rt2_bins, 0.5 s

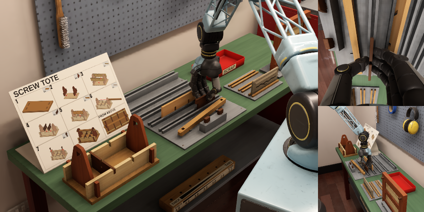R 599 -528 44, 0 0 -100, 97 -25 0, 2, tips 0 -15 176, 30 11 178, 0 11 178, -30 11 178. Camera -74 1000 1043, 43 -73 -54, -86 -50 0

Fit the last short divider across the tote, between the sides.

0 128 128 140 128 128 128 255 128 134 125 128 124 127 128 124 126 128 124 127
